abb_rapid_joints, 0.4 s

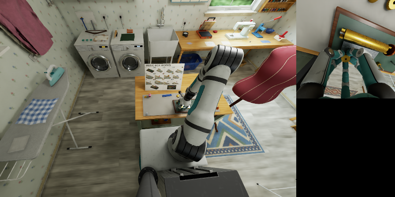R joints 28 45 119 1 16 97, 429 -186 72, 0 0 -100, -58 -81 0, 20, tips 0 -18 146, 17 -6 147, 11 15 146, -11 15 147, -17 -6 147. Torso joints 889. Base. Camera 3 194 941, 53 -5 -84, -9 -100 1
MoveAbsJ [27.7,45.0,119.5,1.2,16.1,96.8], vmax, fine, tool0;
g_MoveTo 20.5;
Set_thumb [0.0,-17.6,146.2];
Set_index [16.9,-5.9,146.9];
Set_middle [10.6,15.3,146.4];
Set_ring [-11.2,14.7,147.5];
Set_little [-17.1,-5.8,147.1];
Set_torso [889.5];
Set_base [0.0,0.0,0.0];

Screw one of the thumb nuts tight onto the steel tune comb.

MoveAbsJ [27.7,44.8,119.7,1.4,15.6,146.0], vmax, fine, tool0;
g_MoveTo 5.6;
Set_thumb [0.0,-15.6,144.7];
Set_index [13.4,-3.9,144.9];
Set_middle [9.1,11.8,144.9];
Set_ring [-8.7,11.3,145.5];
Set_little [-13.1,-3.7,145.1];
Set_base [0.0,0.1,0.0];
